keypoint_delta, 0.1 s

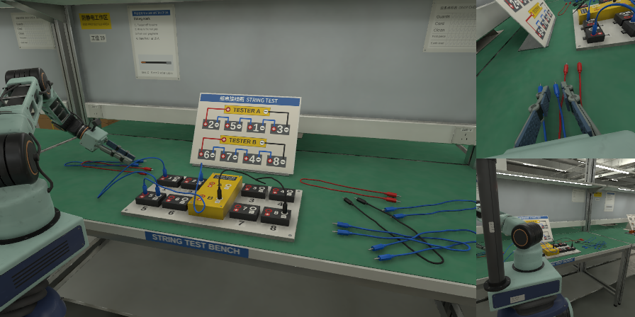R -455 470 1177, 82 57 -1, -1 0 -100, 28. Base. Camera 1357, 0 37 93, 100 1 0

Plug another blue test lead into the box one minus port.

R507512500499500500499500500 B500500500
